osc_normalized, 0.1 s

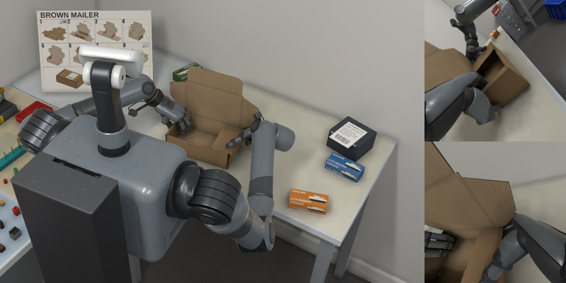R 626 -52 857, -19 82 -54, 96 3 -28, 77, tips 15 -23 116, 28 96 126, 6 44 74, -13 40 67. L 601 155 829, 23 -5 -97, -12 99 -7, 5, tips 16 -38 121, 25 -58 123, 6 -60 123, -14 -62 121. Base. Camera -616 -522 2035, 68 30 -67, 43 -90 2

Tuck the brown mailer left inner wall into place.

[-0.001, -0.002, 0.001, 0.000, 0.000, 0.000, -0.30, 0.000, 0.000, 0.000, 0.004, 0.011, -0.001, 0.000, 0.000, 0.000, 0.000, 0.000, 0.000, 0.001, 0.002, 0.006, -0.049, -0.009, 0.001, 1.00, 0.002, -0.012, -0.005, 0.000, 0.009, 0.000, 0.000, 0.000, 0.000, 0.000, 0.008, -0.002, 0.000, 0.000, 0.000]
